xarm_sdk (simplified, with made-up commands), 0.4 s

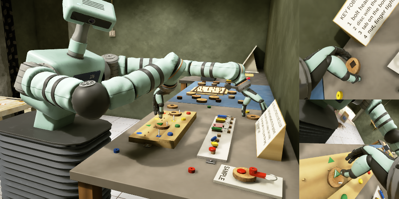R 489 -17 859, 0 0 -100, -55 83 -1, 30, tips 13 18 104, 20 61 105, 5 61 105. L 808 256 812, 0 0 -100, -98 19 0, 61, tips 12 -3 104, 20 -76 105, 5 -76 105. Base. Camera 776 -846 1118, -35 91 -23, 93 37 1
right.set_servo_cartesian([488.5, -17.0, 859.4, -179.7, 0.0, -146.4])
right.set_gripper_position(319)
right.move_thumb(12.5, 17.9, 104.2)
right.move_index(19.7, 60.7, 105.4)
right.move_middle(5.0, 60.7, 105.5)
left.set_servo_cartesian([808.3, 255.7, 812.2, -179.9, -0.2, -101.1])
left.set_gripper_position(640)
left.move_thumb(12.4, -2.6, 104.5)
left.move_index(20.3, -75.7, 105.5)
left.move_middle(5.3, -76.0, 105.3)
base.move(0.0, 0.0, 0.0)

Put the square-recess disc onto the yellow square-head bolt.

right.set_servo_cartesian([489.0, -17.0, 858.7, -179.7, 0.0, -146.4])
right.set_gripper_position(320)
right.move_thumb(12.3, 17.9, 104.1)
right.move_index(19.7, 61.1, 105.4)
right.move_middle(4.9, 60.8, 105.4)
left.set_servo_cartesian([808.5, 255.6, 810.9, -180.0, -0.2, -101.1])
left.set_gripper_position(525)
left.move_thumb(12.5, -8.9, 104.5)
left.move_index(20.3, -70.2, 105.4)
left.move_middle(5.2, -70.9, 105.2)
